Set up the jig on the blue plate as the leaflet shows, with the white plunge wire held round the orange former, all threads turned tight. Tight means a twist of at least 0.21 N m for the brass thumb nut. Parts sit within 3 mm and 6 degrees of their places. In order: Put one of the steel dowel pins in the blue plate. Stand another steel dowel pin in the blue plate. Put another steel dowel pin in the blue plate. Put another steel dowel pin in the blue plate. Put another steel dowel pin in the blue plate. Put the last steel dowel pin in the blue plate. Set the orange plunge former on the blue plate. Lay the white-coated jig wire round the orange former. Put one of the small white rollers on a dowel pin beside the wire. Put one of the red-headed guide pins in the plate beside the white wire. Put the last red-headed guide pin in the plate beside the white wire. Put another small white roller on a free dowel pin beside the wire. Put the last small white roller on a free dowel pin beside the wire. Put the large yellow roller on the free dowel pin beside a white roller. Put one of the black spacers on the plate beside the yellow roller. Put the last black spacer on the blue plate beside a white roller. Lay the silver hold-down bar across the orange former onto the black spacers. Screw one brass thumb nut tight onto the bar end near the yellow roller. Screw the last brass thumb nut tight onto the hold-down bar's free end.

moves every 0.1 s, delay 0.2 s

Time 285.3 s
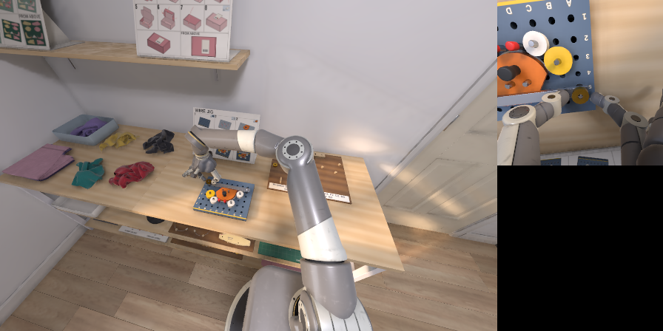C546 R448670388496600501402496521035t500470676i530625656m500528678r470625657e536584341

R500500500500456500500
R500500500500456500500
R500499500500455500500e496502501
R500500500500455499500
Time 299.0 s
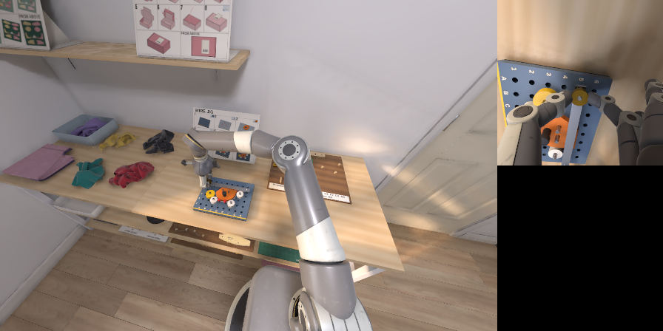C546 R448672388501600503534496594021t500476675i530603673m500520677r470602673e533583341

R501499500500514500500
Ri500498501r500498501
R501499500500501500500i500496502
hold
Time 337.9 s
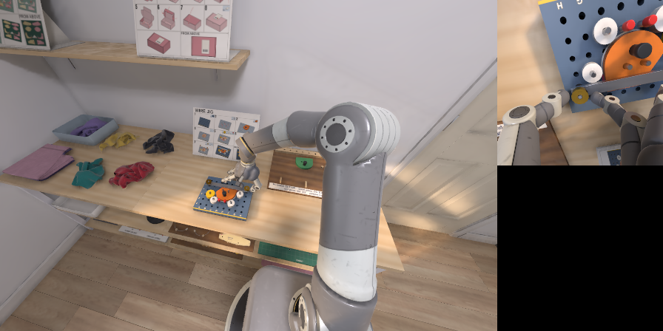C546 R499670376497600502404496528034t500470676i530623659m500528678r470623659e551543312

R500500501499450500500
R500500501500449500500
R500500499500449500500
R500500500500449500500
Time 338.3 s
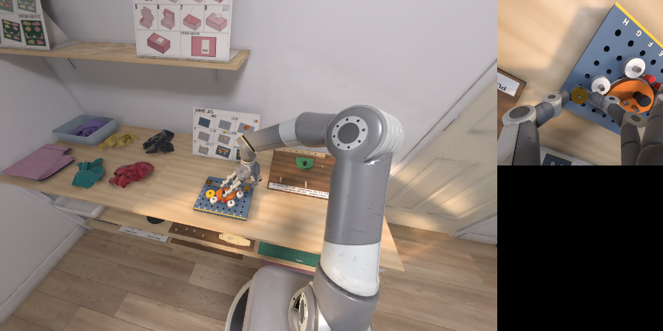C546 R499670377497600498413496452034t500470676i530623659m500528678r470623659e557547316

R500500501500449500500t500505500i500502498m500494500r500502498
R499500500500450500500
R499500499500456500500t500505500m500494500e512512509
R500500500500475500500t500501500m500499499
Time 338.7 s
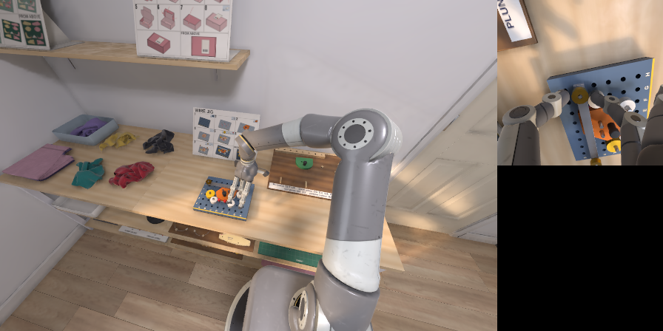C546 R499670376499600496482496402028t500473676i530622659m500524678r470623659e561551319

Rt500502499i500501499m500496498r500501499
Ri500498501r500498501
Rt500502499i500497502m500495499r500497503
R500500500500507500500i500498502r500498502
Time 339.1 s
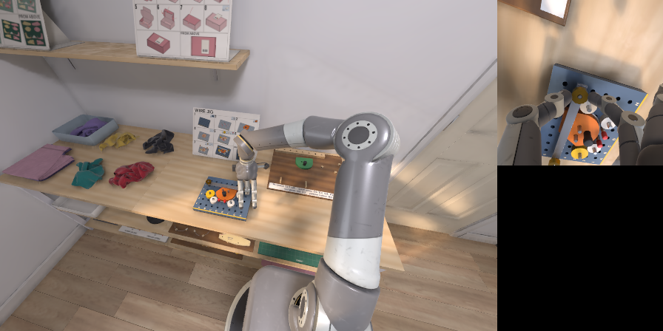C546 R499669377500600496505496400024t500474676i530621660m500522678r470621660e563554321

R500500500500526500500i500501500
R500500500500544500500r500499501e485487490
R500500500500551500500i500501499
R500500500500551500500i500498502
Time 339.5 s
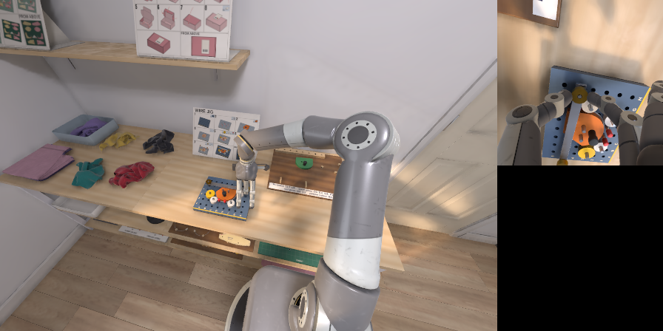C546 R499670376499600496477496403024t500475675i530616664m500522678r470618663e560551319

R501500500500551500500
R501500500500551500500
R500500500500551500500i500501499
R500500500500551500500
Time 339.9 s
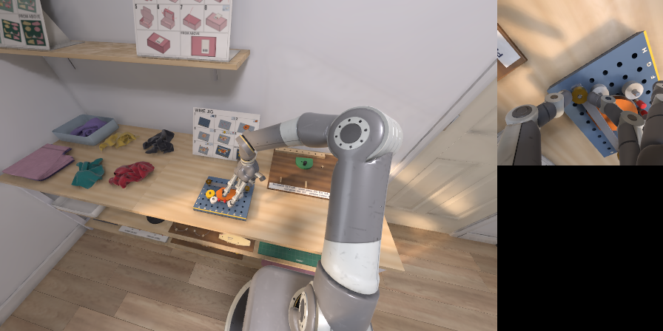C546 R499669377496600499410496457024t500475675i530615665m500522678r470617664e555546315

R500500499500551500500i500501499
R501500499500550500500i500498501
R501500500500550500500
R500500500500551500500i500497502
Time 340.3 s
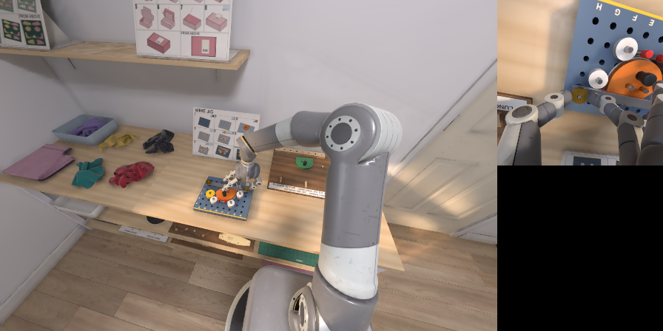C546 R499669377496600501403496524024t500475675i530616665m500521678r470617664e548542311

R500500500500551500500t500502500i500497502
R500500500500551500500
R500500499500551500500
R500500499500551500500t500503499
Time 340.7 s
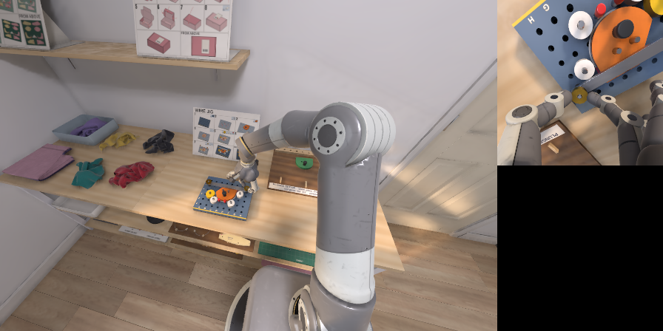C546 R499669377498600503448496585024t500474675i530612667m500522678r470617664e540540307

R500500500500551500500
R500500500500552499500
R500500500500553499500
R500500500500553500500
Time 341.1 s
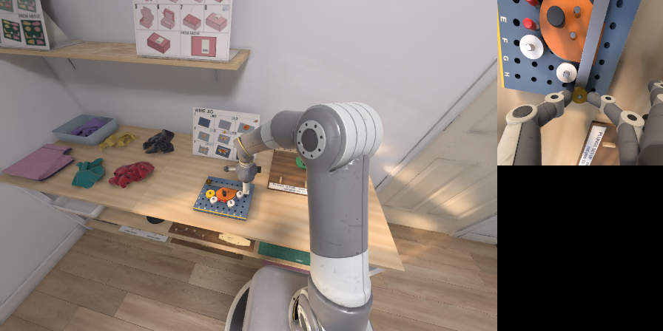C546 R499669377501600503525496597023t500475675i530611667m500522678r470617664e533539305

R500500500500553500500
R500500500500553500500
R500500500500554500500t500501500m500498500e489501499
R500500500500554500500t500501500m500499500
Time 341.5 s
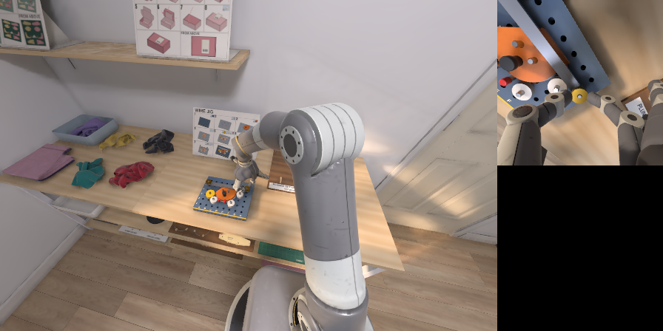C546 R499669377503600501588497548023t500475675i530611667m500522678r470617664e526540304

R500500500500532500500t500498500m500501500
R500501499501489500500t500497500m500503500
R500501499501457500500t500496500m500504500
R500500500500447500500
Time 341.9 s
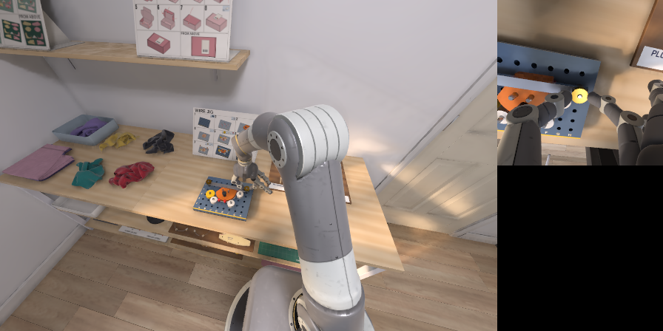C546 R499670377503600499600497494025t500474676i530611667m500523678r470617664e524540304

R500499500500446499500i500506496m500503500r500503497
R501500500500446500500t500499500i500509493r500505496
R501500500500446500500t500499500i500510492m500502500r500506495
R501500500500447500500i500508494r500505496
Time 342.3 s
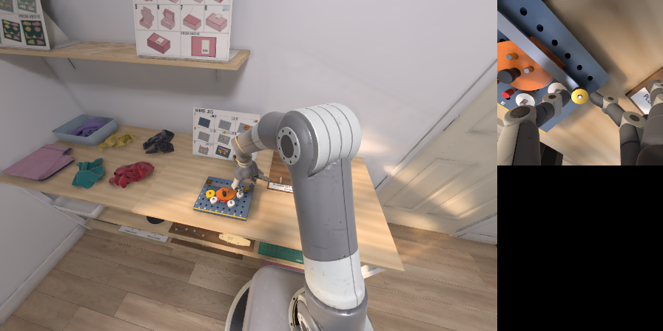C546 R499670376503600502574496567033t500471676i530614665m500527678r470618663e530539305

R500499500500448500500i500505496
R500499500500449500500r500501499
R500500500499449500500i500501499r500501499
R500500500499449500500e520504508
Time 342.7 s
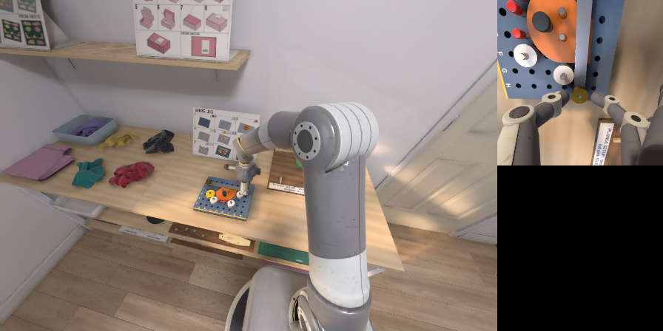C546 R499670377500600504492496600035t500470676i530624658m500528678r470623658e537539306

R501500500500449500500r500502498
R501500500500449500500
R500500500500450500500
R500501500500450500500r500503497
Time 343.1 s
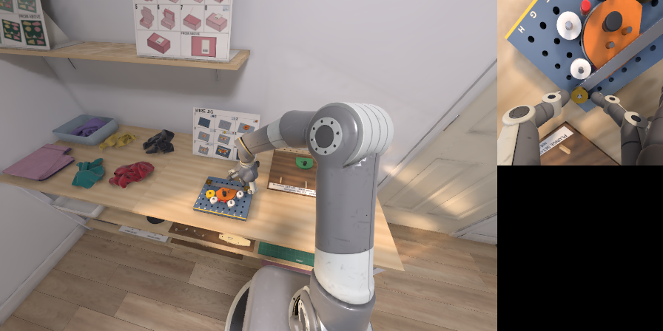C546 R499670376498600503430496571035t500470676i530624657m500528678r470623659e544541309

R501500500499450500500
R500500500499449500500
R500500500500449500500
R500500501500449500500
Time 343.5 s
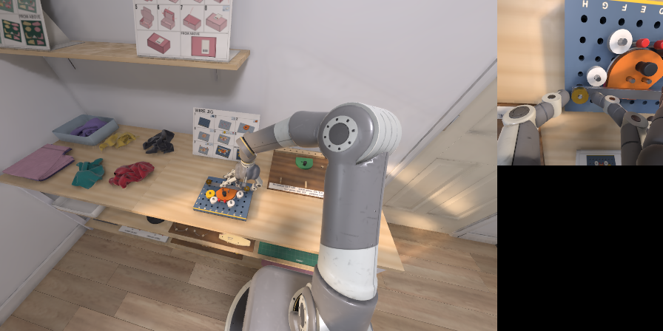C546 R499670376496600500400496491035t500470676i530624657m500528678r470622659e551544313

R500500500500449500500
R500500500500450500500
R500500500500450500500t500501500m500497499r500502498
R500500500500449500500t500505500m500494499
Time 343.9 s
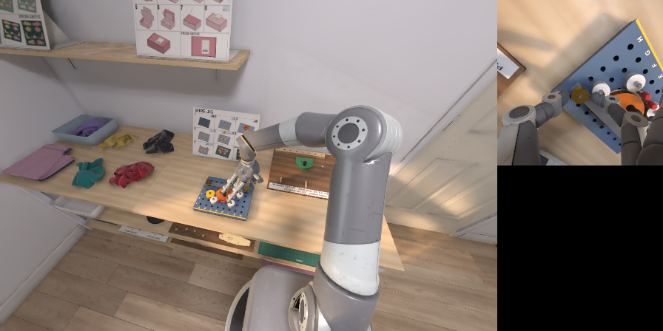C546 R499670376497600497436496423035t500470676i530624657m500528678r470622659e557548316

R500500500500449500500m500495500e513512510
R499500500500477500500t500504500m500496500r500503497
R500501500500519500500t500504500m500496500e501501500
R500500499500544500500t500502500i500498502m500497499r500502498
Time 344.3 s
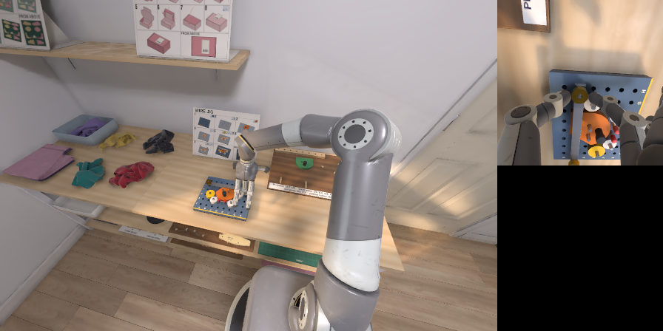C546 R499670376499600496494496400026t500474676i530624657m500523678r470621660e561552320

R500500499500551500500i500493505r500499500e487489491
R500500500500552500500t500502499i500493506m500497499r500498501
R500500500500551500500i500493506r500499501
R501500500500551500500i500493505r500501499
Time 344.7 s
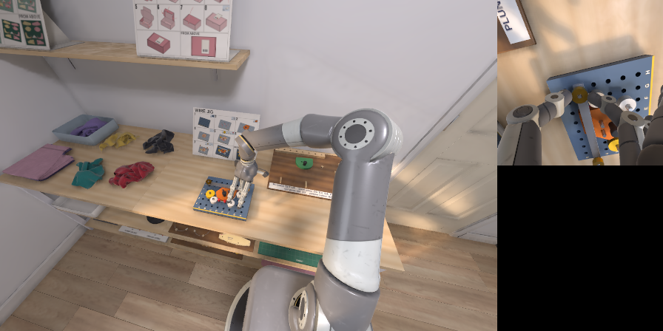C546 R498670377497600498436497424025t500474676i530620661m500522678r470618663e557548316

R501500499500551500500t500503499i500496503m500496499
R500500499500551500500i500498501
R500500500500551500500i500498501r500498502
R500500500500551500500i500497502r500496503
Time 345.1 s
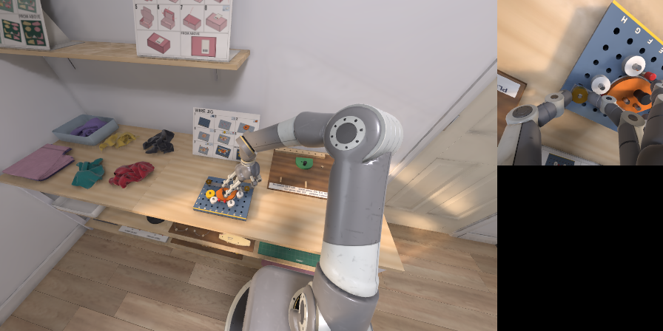C546 R499670376497600500400497502025t500475676i530613666m500523678r470617664e551544312

R500500500500551500500r500497502
R500500500500551500500r500499500
R500500500500551500500r500499500
R500501499500550500500r500497502
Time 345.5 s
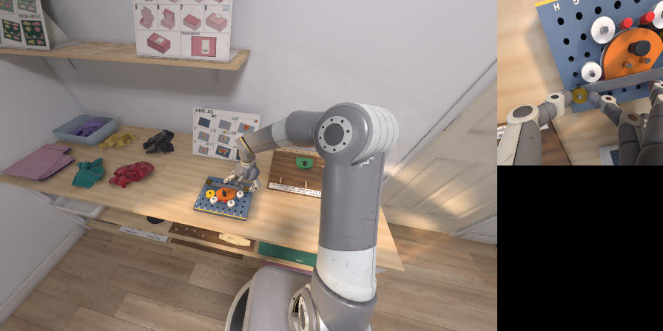C546 R499669377498600502424497565022t500476675i530611668m500521678r470613666e544541309

R500500499501550500500
R500500500501551500500
R500501500500552500500
R500501500500553500500
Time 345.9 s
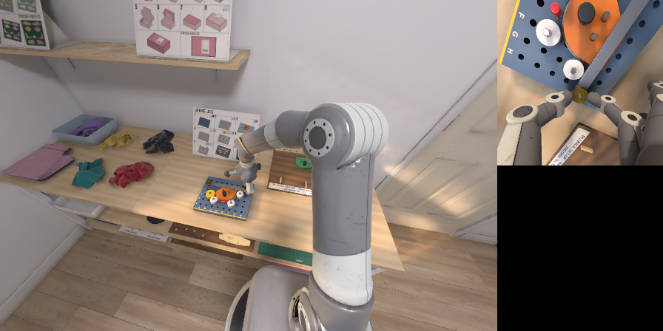C546 R499669377500600504493496600022t500476675i530610668m500521678r470611668e536539306

R500500500500553500500
R500500500500553500500
R500501500500553500500
R499501500500553500500
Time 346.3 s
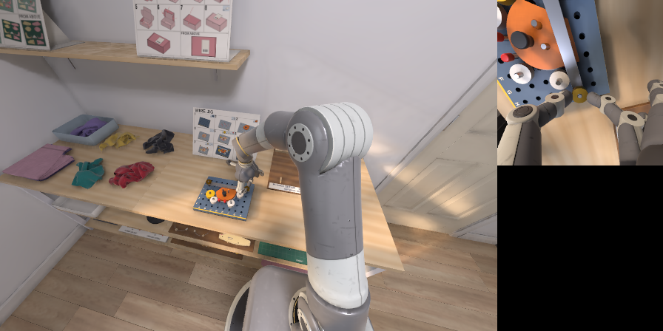C546 R499669377503600502568496574022t500476675i530610668m500521677r470610668e529539304

R500501500500554500500t500501500m500499500
R500501500500552500500t500499500m500501500e490502500
R500501500500535500500t500498500m500502500
R500501501500513499500t500496500m500504500
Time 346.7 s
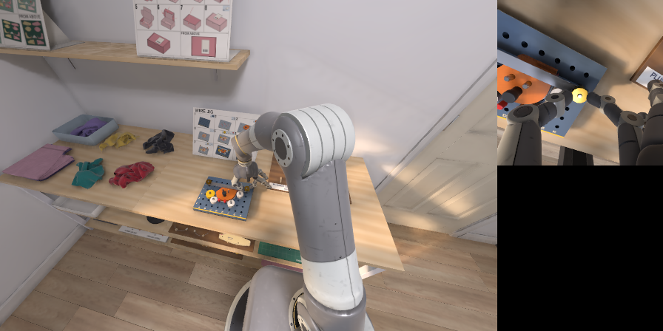C546 R499669377503600500600497500022t500476675i530610668m500521677r470610668e524540304

R500500500t500496500m500504500
Ri500503498m500504500r500503498
Rt500498500i500508494r500508494
Ri500510492m500502500r500511492
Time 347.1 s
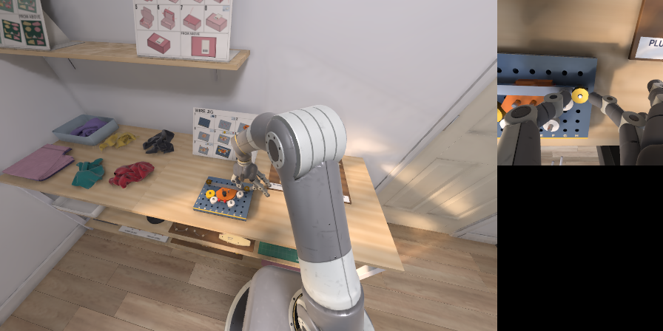C546 R499670376504600499598496479030t500472675i530611668m500525677r470610668e523540304

R500500500500492500500t500499500i500510493r500510492
R500500500500473500500i500507495r500506495
R500500500500458501500i500504497r500503497
R500500500500453501500i500502498r500502498
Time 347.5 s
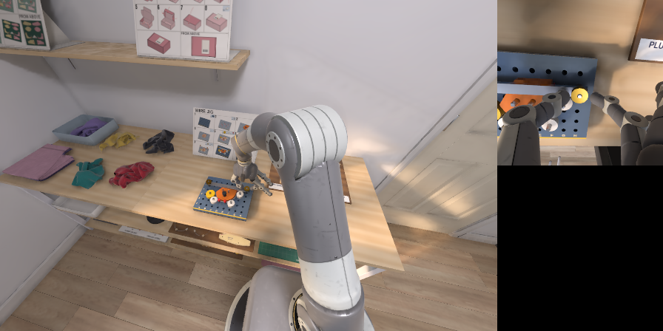C546 R499670377504600500600496498033t500471675i530623659m500527678r470622659e524540304

R500500500500452500500
R500500499500451500500r500501499
R500500499500452500500
R501499500500452500500
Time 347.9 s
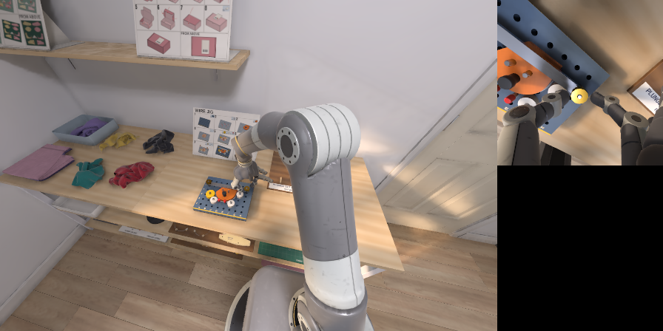C546 R499670377503600502575496566034t500470675i530624657m500527678r470624657e529539305

R500499500500452500500
R500500500500452500500
R500500500500452500500
R501500500499452500500
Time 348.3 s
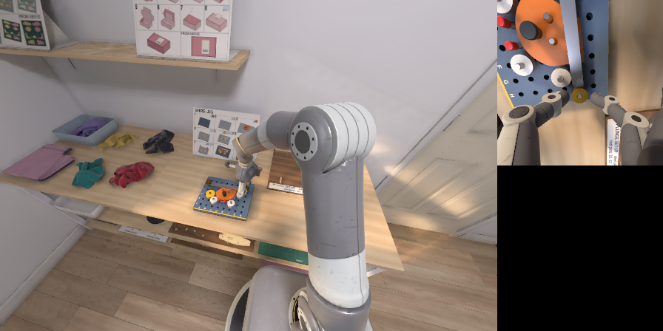C546 R499670377501600504510496599034t500470675i530624657m500527678r470624657e535539306

R501500500499460500500
R500500500500479500500
hold
hold
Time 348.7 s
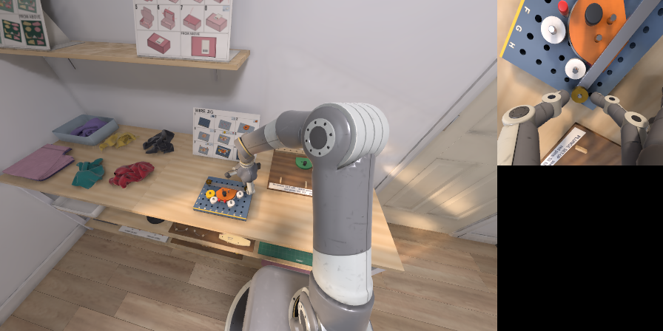C546 R499670377499600503457496590034t500470675i530624657m500527678r470624657e540540307

hold
R501504500
R500507500t500503500m500497500
R500505500t500504500
